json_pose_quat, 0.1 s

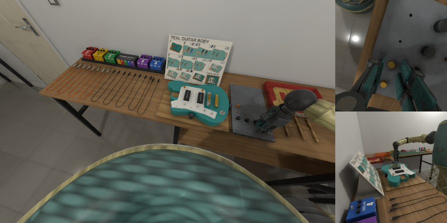R 481 -465 50, -1 0 -100, 100 -8 -1, 29. Base. Head 7 55. Camera 121 7 636, 57 7 -82, 12 -99 0
{"arm": {"position": [0.481, -0.465, 0.050], "rotation": [0.002, -0.733, -0.680, 0.003], "gripper": 0.029}, "base": [0.000, 0.000, 0.000], "head": [0.119, 0.960]}

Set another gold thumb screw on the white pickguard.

{"arm": {"position": [0.482, -0.463, 0.038], "gripper": 0.022}, "head": [0.119, 0.959]}
